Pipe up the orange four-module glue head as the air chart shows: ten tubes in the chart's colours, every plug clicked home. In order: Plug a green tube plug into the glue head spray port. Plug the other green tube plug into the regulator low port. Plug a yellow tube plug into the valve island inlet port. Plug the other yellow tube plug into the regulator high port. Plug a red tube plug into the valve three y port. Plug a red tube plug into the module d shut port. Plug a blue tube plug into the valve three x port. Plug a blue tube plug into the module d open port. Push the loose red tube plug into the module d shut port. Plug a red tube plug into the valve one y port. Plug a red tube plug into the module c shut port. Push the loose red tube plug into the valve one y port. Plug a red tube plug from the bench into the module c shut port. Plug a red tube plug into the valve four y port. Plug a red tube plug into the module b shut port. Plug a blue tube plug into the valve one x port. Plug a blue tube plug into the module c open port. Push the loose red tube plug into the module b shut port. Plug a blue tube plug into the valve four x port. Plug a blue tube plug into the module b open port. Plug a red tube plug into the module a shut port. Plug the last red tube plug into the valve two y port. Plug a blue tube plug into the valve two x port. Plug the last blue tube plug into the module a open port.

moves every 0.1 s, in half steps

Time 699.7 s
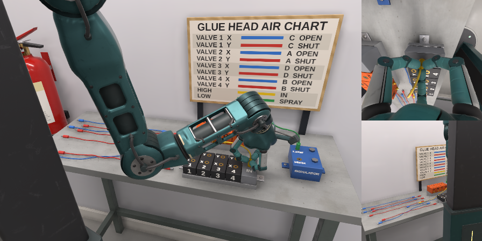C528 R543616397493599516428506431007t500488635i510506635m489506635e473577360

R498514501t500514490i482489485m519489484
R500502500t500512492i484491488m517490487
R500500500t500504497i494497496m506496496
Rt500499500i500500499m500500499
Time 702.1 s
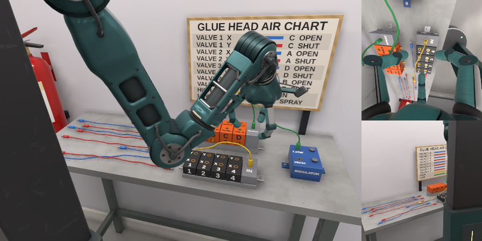C528 R542584398495599513435507425065t500459648i536521648m464521648e487573364

R449496525507450493500
R430498533512436492500t500502497i497499496m502499496
R414502541513430491500t500506493i493496489m507496489
R406506547513428491500t500512489i490494489m510494489
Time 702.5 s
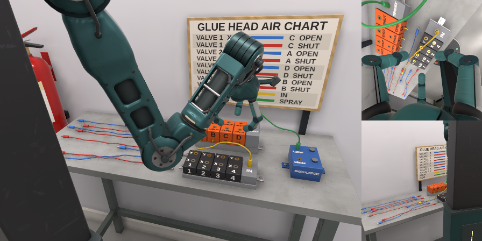C528 R529583404495598517471515405059t500462645i532519644m467519644e481575363

R401510550513428494500t500511491i490494492m510494492
R398512552514428495500i491495497m509495497
R398518552514430495500i495497499m505497499
R398524549515432497500t500502500i495497500m505497500
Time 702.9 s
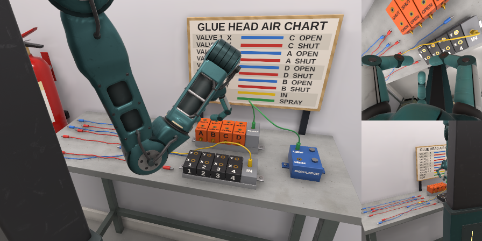C528 R508586415490597522523524406035t500473636i522512636m478513637e472577363

R399530551514434500500t500503500i496498500m504498500
R401538550514434503500t500505500
R405548549514434503500t500503499i498499499m502499499
R410558546513436505500t500508496i491495494m509495494
